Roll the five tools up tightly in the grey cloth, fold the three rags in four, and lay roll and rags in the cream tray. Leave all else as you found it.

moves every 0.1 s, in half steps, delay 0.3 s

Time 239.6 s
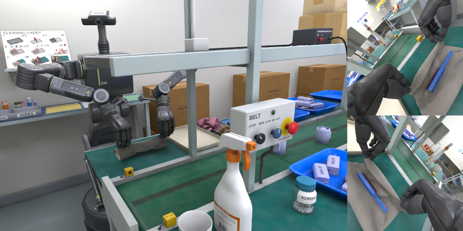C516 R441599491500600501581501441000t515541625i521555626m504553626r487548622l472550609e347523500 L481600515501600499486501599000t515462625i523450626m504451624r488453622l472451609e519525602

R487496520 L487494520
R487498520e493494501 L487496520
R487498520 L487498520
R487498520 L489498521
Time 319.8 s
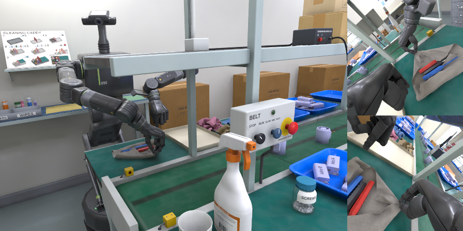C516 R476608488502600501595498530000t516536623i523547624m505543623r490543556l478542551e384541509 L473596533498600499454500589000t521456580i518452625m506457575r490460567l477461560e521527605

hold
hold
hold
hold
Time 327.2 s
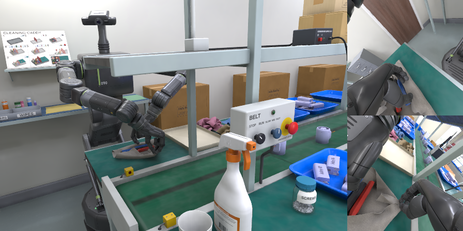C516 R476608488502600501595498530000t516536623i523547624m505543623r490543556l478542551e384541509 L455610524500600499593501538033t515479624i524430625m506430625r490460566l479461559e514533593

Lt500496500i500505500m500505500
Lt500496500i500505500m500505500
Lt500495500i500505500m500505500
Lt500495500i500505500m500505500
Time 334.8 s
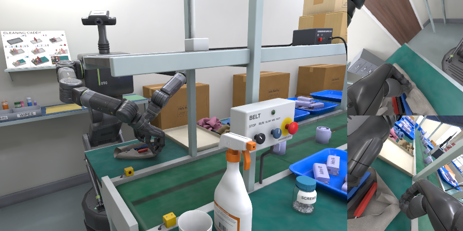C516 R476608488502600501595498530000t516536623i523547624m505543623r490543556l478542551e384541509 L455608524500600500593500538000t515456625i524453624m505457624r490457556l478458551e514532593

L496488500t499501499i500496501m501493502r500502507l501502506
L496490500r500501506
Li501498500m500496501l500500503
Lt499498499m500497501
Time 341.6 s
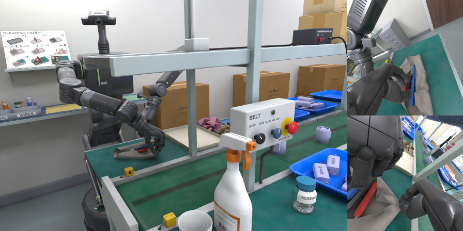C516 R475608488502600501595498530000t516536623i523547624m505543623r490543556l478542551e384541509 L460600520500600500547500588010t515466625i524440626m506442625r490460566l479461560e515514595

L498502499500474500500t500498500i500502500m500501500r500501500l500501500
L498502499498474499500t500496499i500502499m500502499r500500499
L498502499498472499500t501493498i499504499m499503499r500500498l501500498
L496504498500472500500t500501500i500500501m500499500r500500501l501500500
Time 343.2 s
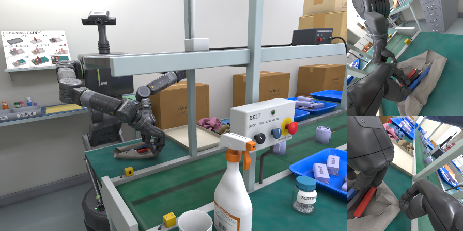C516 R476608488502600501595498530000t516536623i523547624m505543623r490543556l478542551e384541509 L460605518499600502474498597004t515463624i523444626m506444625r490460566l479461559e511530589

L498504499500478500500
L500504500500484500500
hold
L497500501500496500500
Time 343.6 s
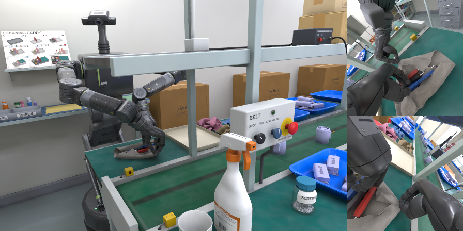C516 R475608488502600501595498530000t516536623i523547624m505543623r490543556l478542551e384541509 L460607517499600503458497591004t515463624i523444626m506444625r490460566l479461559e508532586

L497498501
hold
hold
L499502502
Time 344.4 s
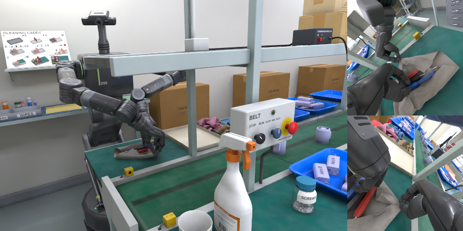C516 R475608488502600501595498530000t516536623i523547624m505543623r490543556l478542551e384541509 L459608517499600503454497589004t515463624i523444626m506444625r490460566l479461559e508534585

L499508502
hold
hold
hold
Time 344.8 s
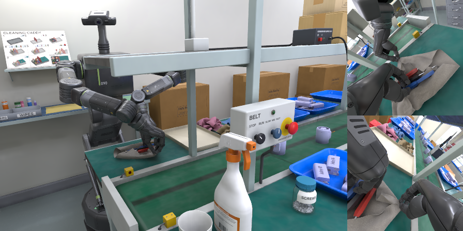C516 R475608488502600501595498530000t516536623i523547624m505543623r490543556l478542551e384541509 L460610517499600503454497589004t515463624i523444626m506444625r490460566l479461559e507535585

L499500502t500506501i500494500m500492501
L499500502498500499500t500509501i500491500m500488501
L500502500496500498500t500508500
L500504500495500497500i500495500m500494500
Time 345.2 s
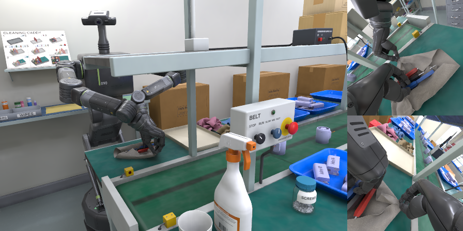C516 R475608488502600501595498530000t516536623i523547624m505543623r490543556l478542551e384541509 L460610517499600503454497589006t515464624i523443625m506442625r490460566l479461559e507535585

L500506500
L500508500e497498496
L502508501e496498495
L500508500503500499500
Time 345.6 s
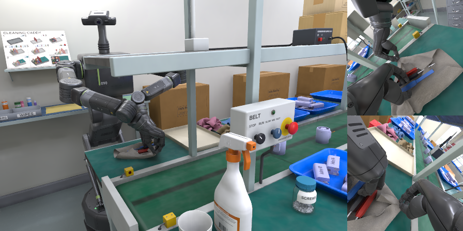C516 R475608488502600501595498530000t516536623i523547624m505543623r490543556l478542551e384541509 L460611517500600500454500589021t515471624i523435625m506434625r490460566l479461559e507536585

L500504500m500500501
L500504500
hold
hold
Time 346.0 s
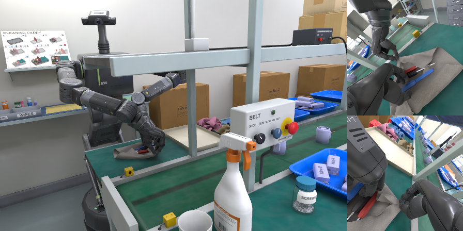C516 R475608488502600501595498530000t516536623i523547624m505543623r490543556l478542551e384541509 L460612516500600501454500589022t515471624i523434625m506433625r490460566l479461559e507536584

hold
Lm500499501
hold
hold
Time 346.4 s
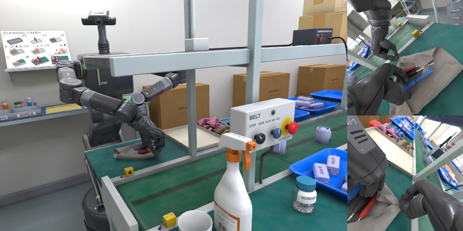C516 R475608488502600501595498530000t516536623i523547624m505543623r490543556l478542551e384541509 L460612516501600500454500589022t515472624i523434625m506435625r490460566l479461559e507536584

Lt500497500i500503500m500505499
Lt500496500i500505500m500506499
Lm500506499
Lt500497500i500504500m500504500
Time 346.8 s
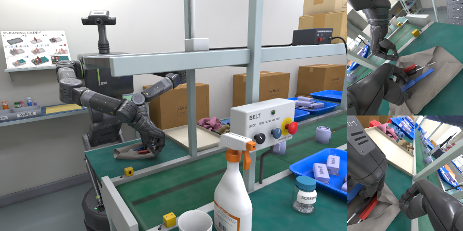C516 R476608488502600501595498530000t516536623i523547624m505543623r490543556l478542551e384541509 L460613516500600501454499589021t515471624i523435625m506435626r490460566l479461559e507536584

Lt500501500i500501500m500501500
L498498504t501493498i500504499m500503499r500500499l500499499
Lt501486496i499507498m499507497r500500497l500500498
L499498502t501482494i499509497m499508496l501500497
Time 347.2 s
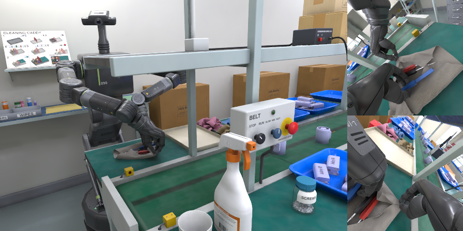C516 R475608488502600501595498530000t516536623i523547624m505543623r490543556l478542551e384541509 L460613516500600501454499589014t515469624i524439626m506440625r490460566l479461559e507536584

Lt501484495r500500497l501500497
Lr500500497
L497498501r500500497l500500498
Lm500507497r500500497l500500498
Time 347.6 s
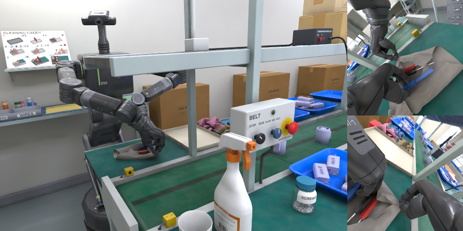C516 R475608488502600501595498530000t516536623i523547624m505543623r490543556l478542551e384541509 L460613516500600501454499589010t515466624i524441625m506441625r490460563l479461557e507536585

hold
Lr500499497l500499498
hold
hold
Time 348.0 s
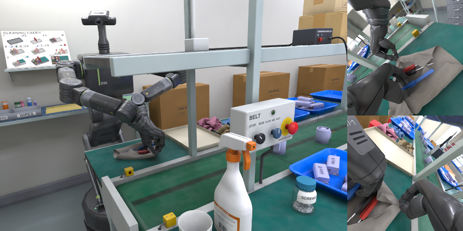C516 R475608488502600501595498530000t516536623i523547624m505543623r490543556l478542551e384541509 L460613516500600501454499589010t515467624i524441625m506441625r490460559l479461554e507536584

Lt502484495r500499499l500499499
hold
hold
L501494503r499499499l500499499
L501490503
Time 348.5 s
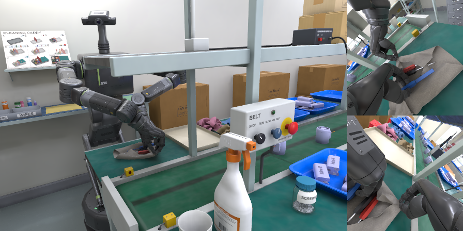C516 R475608488502600501595498530000t516536623i523547624m505543623r490543556l478542551e384541509 L460613516500600501454499589010t515466624i524441625m506441625r490459557l478459552e507536584

L504484502
L505482503t501486495i498507497r500499499
L505482503
L504484502i499506498
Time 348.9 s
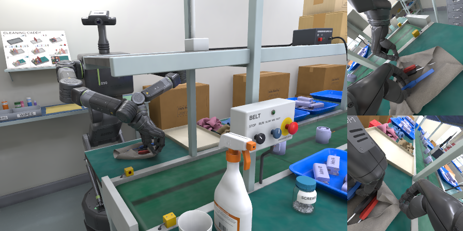C516 R475608488502600501595498530000t516536623i523547624m505543623r490543556l478542551e384541509 L460612517500600501454499589010t515466624i524441625m506441625r490458556l478458551e507535585

L504484502t502485495i499507498
L504482502t502484495
L504482502
L504482502
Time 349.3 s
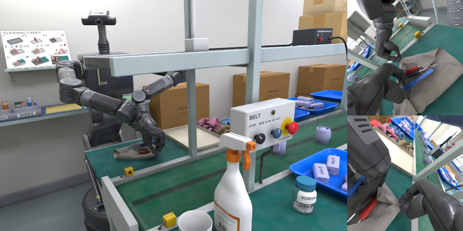C516 R475608488502600501595498530000t516536623i523547624m505543623r490543556l478542551e384541509 L461609517500600501454499589010t515466624i524440625m506441625r490457556l478458551e508533586

L504484502i499508497
L504488502
hold
Lt501485495i499507498
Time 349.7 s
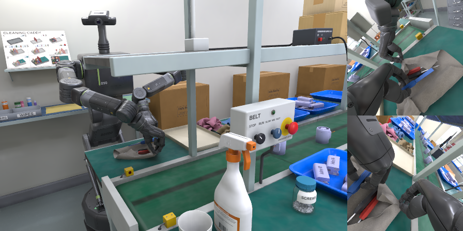C516 R475608488502600501595498530000t516536623i523547624m505543623r490543556l478542551e384541509 L462605517500600501454499589010t515466624i523440625m506441625r490457556l478458551e509532587

hold
hold
L507492508
L517488515t501486496
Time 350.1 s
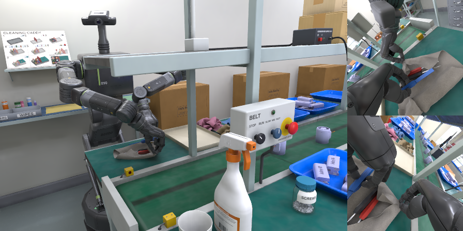C516 R475608488502600501595498530000t516536623i523547624m505543623r490543556l478542551e384541509 L463605517500600501454499589010t515466624i524440625m506441625r490457556l478458551e509531587

L530482524e527482532
L540478532t501487496i499506498m500506498e531478540
L546478537e535478549
L549484541t501488496e538486558
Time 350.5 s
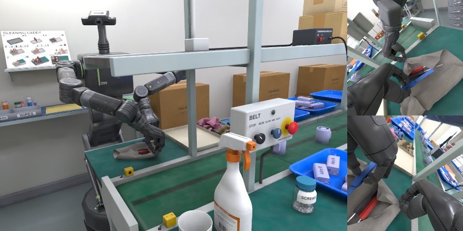C516 R475608488502600501595498530000t516536623i523547624m505543623r490543556l478542551e384541509 L466603519500600501454499589010t515466624i524441625m506441625r490457556l478458551e512530590

L558490545t501489496i499505498e537488564
L565496549m499505498e537490573
L568498548t501490497i499504499e536492579
L568498548t501488496i499505498m499506497e530496578
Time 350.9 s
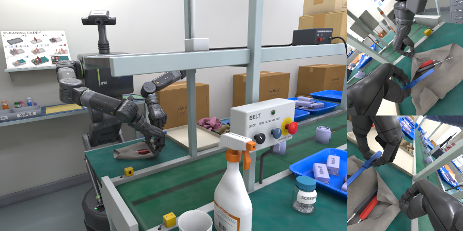C516 R476608488502600501595498530000t516536623i523547624m505543623r490543556l478542551e384541509 L476600527500600501454499589011t515467624i524441625m507441625r490457556l478458551e519526601

L567500550t501485495i499507498m500507497e525494578
L567500550e522494581
L567500550t501484495m500508497e518494583
L568500548i499507498e513498581
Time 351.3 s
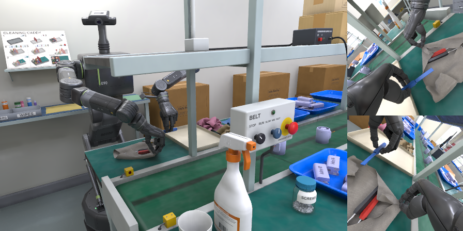C516 R476608488502600501595498530000t516536623i523547624m505543623r490543556l478542551e384541509 L490600537500600501454499589011t515467624i524440625m506441625r490457556l478458551e525525617

L568500548t501485495e510494581
L566502547t501486496m499507497
L558508541t501487496i499506498
L546514533500500500500t501488496i499505498m500506497
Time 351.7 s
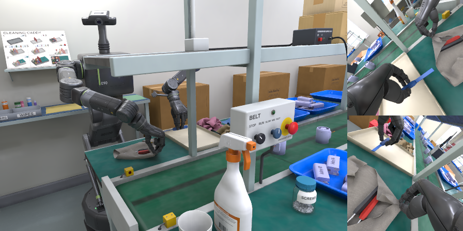C516 R476608488502600501595498530000t516536623i523547624m505543623r490543556l478542551e384541509 L504601547500600501454499589010t515466624i524441625m506441625r490457556l478458551e528524634

L533522524t501489496
L523528516t501490497i499504499m500505498
L513528509
L506524505t501487496i499506498m499506497
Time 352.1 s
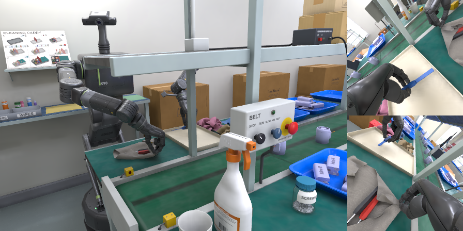C516 R476608488502600501595498530000t516536623i523547624m505543623r490543556l478542551e384541509 L514604554500600501454499589011t515467624i524441625m506441625r490457556l478458551e528525645

L501520503
L499518502m500507497
L497516501
L497510501
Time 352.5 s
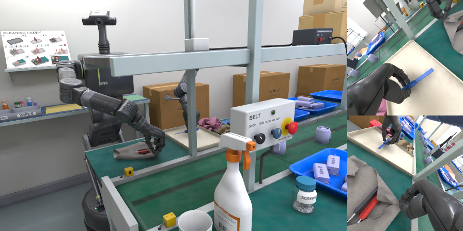C516 R476608488502600501595498530000t516536623i523547624m505543623r490543556l478542551e384542509 L516610555500600501455499589010t515467624i524441625m506441625r490457556l478458551e528527645

L497504501
hold
hold
Lt500493498i500503499m500504498
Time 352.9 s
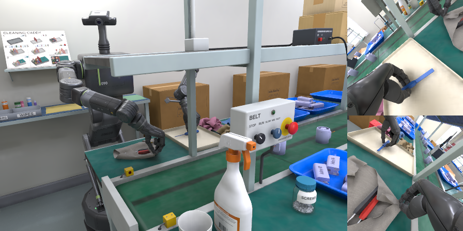C516 R476608488502600501595498530000t516536623i523547624m505543623r490543556l478542551e384541509 L516612555500600501454499589010t515467624i524441625m507441625r490457556l478458551e528528644

Lt500499500i500501500m500501500
Lt500501500i500499500m500499500
Lt500501500i500498500m500498500
Lt500502500i500497500m500497500
Lt500502500i500497500m500497500
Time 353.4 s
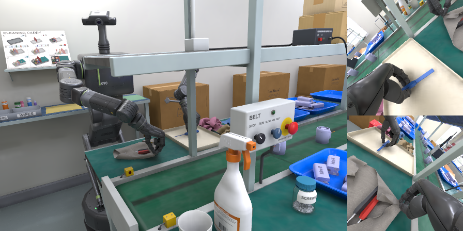C516 R476608488502600501595498530000t516536623i523547624m505543623r490543556l478542551e384542509 L516612555500600501454499589013t515468624i524440625m507441625r490457556l478458551e528528644

Lt500509500i500491500m500490500r500500503l501502502
Lt500507500r500501504l501502503
Lt500505500r500502507l501502506
hold
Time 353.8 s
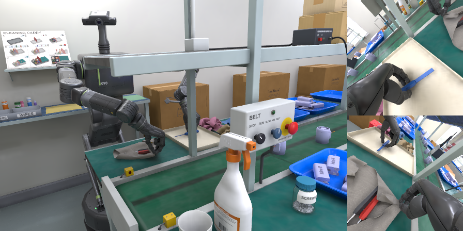C516 R476608488502600501595498530000t516536623i523547624m505543623r490543556l478542551e384542509 L516613556500600501454499589021t515472624i524436625m507436625r490457556l478459551e528529644

Lr500499504l500501503
Lr500500502l500500502
Lr500500502l500500502
Lr500501502
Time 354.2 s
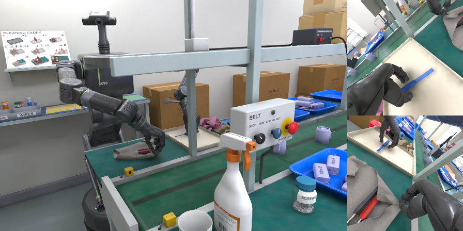C516 R476608488502600501595498530000t516536623i523547624m505543623r490543556l478542551e384541509 L516613556500600501454499589032t515477624i524430625m507429625r490459563l479461557e528529644

hold
hold
hold
hold
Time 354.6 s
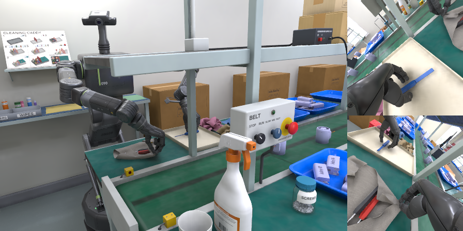C516 R476608488502600501595498530000t516536623i523547624m505543623r490543556l478542551e384541509 L516612556500600501454499589032t515477624i524430625m507429625r490459566l478461559e528529644

hold
hold
hold
hold
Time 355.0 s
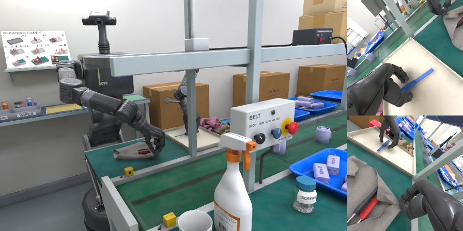C516 R476608488502600501595498530000t516536623i523547624m505543623r490543556l478542551e384541509 L516612556500600501454499589032t515477624i524430625m507429625r490459566l478461559e528529644

hold
L496496500
hold
hold
hold
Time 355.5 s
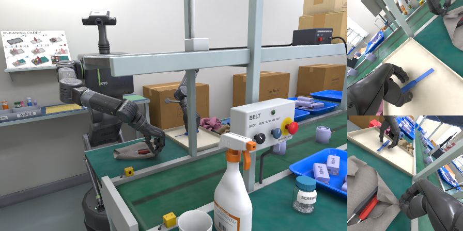C516 R476608488502600501595498530000t516536623i523547624m505543623r490543556l478542551e384541509 L516612556500600501454499589032t515477624i524430625m507429625r490459566l478461559e528529644

L498490499t500497500i499501500m500501500
L497482501t501493499i499503500m499503500r500500499l501500499
L496472500t500498500i500501500m500501500r500501500l501500500e500486504
L494466499500502500500t500501500r500500501l500500501e500482504
L488466494500508500500r500500501l500500501
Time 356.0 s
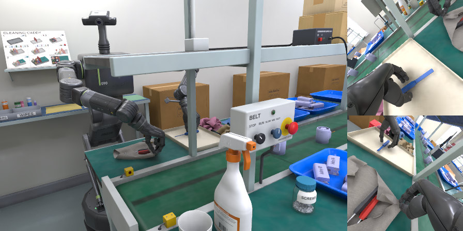C516 R476608488502600501595498530000t516536623i523547624m505543623r490543556l478542551e384541509 L516611555500600501454499589029t515474624i523431625m507430625r490459566l479461559e528528645

L479470489500514500500
L468476484498524499500
L461480480498532499500
L456484480498536499500
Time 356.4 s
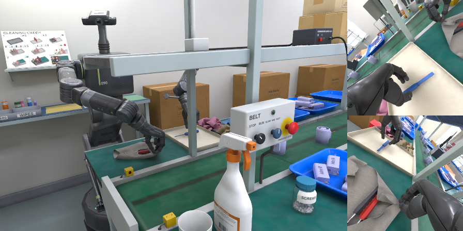C516 R476608488502600501595498530000t516536623i523547624m505543623r490543556l478542551e384541509 L514605554500600501459499591029t515475624i524431625m507430625r490460566l479461560e528525645

L455484479498536499500
L453484478497536501500
L454484476499538502500e500478469
Re504494500 L454484476500536500500
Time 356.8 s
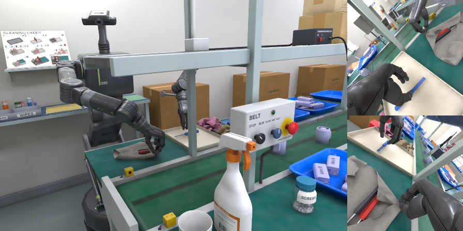C516 R476608488502600501595498530000t516536623i523547624m505543623r490543556l478542551e384541509 L506602550501600499481501598029t515475624i524431625m507430625r490460566l479461560e528523642

L454484476498536499500
L453484478498536499500
L455488479498538499500e497494467
L454490476497538501500e497502467
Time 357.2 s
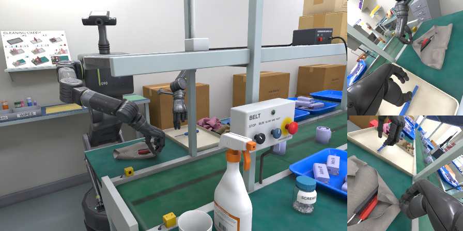C516 R476608488502600501595498530000t516536623i523547624m505543623r490543556l478542551e384540509 L497599545500600499507501600029t515475624i524431625m507430625r490460566l479461560e528519635

L453494478497536501500
L453498478499536502500
L453498478499536502500
L453500478499538502500
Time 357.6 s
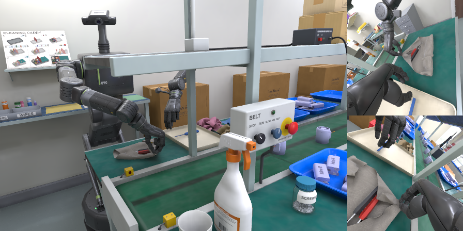C516 R476608488502600501595498530000t516536623i523547624m505543623r490543556l478542551e385540509 L488598540500600497532503595029t515475624i524431625m507430625r490460566l479461560e527518629

L452500480497538501500
L453500478497538501500
L453500478497536501500
L453500478497536501500
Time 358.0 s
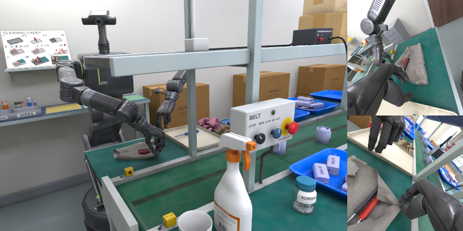C516 R476608488502600501595498530000t516536623i523547624m505543623r490543556l478542551e385540509 L479598535498600497555504583029t515475624i524431625m507430625r490460566l479461560e526518620

L455500479497536501500
L462500483500530500500e488520462
L471498487500522500500e489512469
L483498494498512499500e493506483
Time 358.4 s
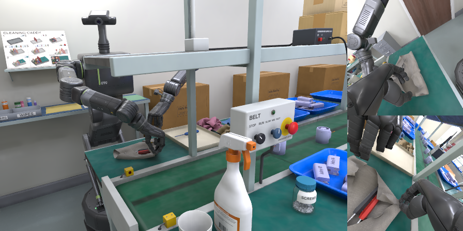C516 R476608488502600501595498530000t516536623i523547624m505543623r490543556l478542551e385540509 L470598531496600496574505567029t515475624i524431625m507430625r490460566l479461560e524524612

Le496504494
hold
L499498502500500500500
hold
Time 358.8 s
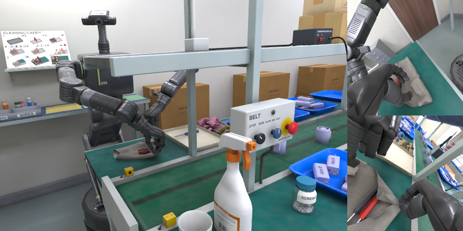C516 R476608488502600501595498530000t516536623i523547624m505543623r490543556l478542551e384540509 L466599529496600496581505559029t515475624i524431625m507430625r490460566l479461560e522525608

hold
L496500500500502500500
L490504497
L485508495500504500500
L481510493500506500500
L479510492500506500500
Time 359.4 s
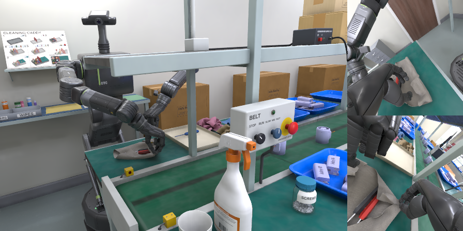C516 R476608488502600501595498530000t516536623i523547624m505543623r490543556l478542551e385540509 L466599529496600497581505558029t515475624i524431625m507430625r490460566l479461560e522526607

L479510492500506500500
L478510491500506500500
L479512492500506500500
L483510494
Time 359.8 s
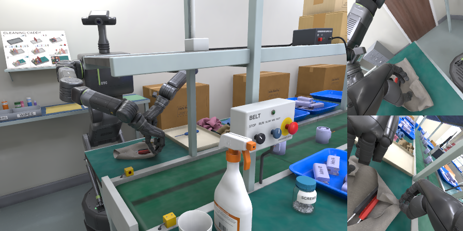C516 R476608488502600501595498530000t516536623i523547624m505543623r490543556l478542551e385540509 L463601527496600497583505555029t515475624i524431625m507430625r490460566l479461560e520528604

L488506496500504500500
L494502499
hold
L497498501
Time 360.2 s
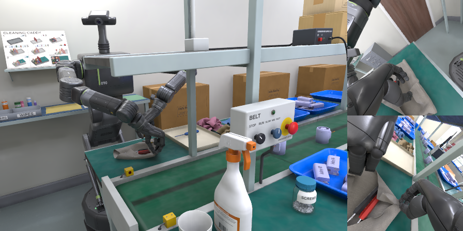C516 R476608488502600501595498530000t516536623i523547624m505543623r490543556l478542551e385540509 L460604525495600497585505552029t515475624i524431625m507430625r490460566l479461560e519530601

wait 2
L497502501
L499506502
L499514502e496506494
L499518502e496506494
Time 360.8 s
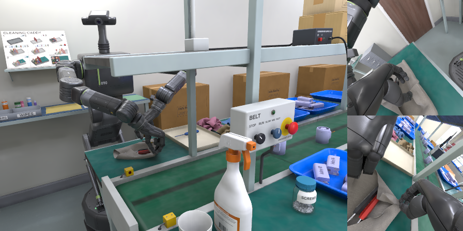C516 R476608488502600501595498530000t516536623i523547624m505543623r490543556l478542551e385540509 L459604525495600497586505551029t515475624i524431625m507430625r490460566l479461560e518531600

L497520501
L497518501
L499514502
L500510500
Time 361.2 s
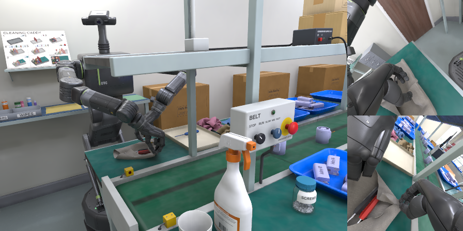C516 R476608488502600501595498530000t516536623i523547624m505543623r490543556l478542551e384540509 L459607525495600497586505551029t515475624i524431625m507430625r490460566l479461560e518532600

hold
hold
hold
Lt500499500i500501500m500501500
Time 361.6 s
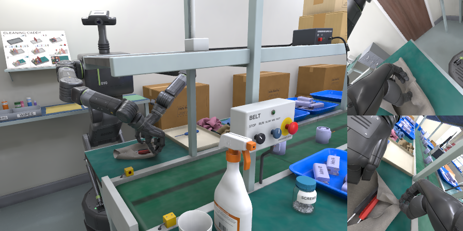C516 R476608488502600501595498530000t516536623i523547624m505543623r490543556l478542551e384540509 L459610525495600497586506552029t515475624i524431625m507430625r490460566l479461560e518534599

Lt500495500i500504500m500505500
hold
Lt500495500i500505500m500505500
Lt500496500i500505500m500505500
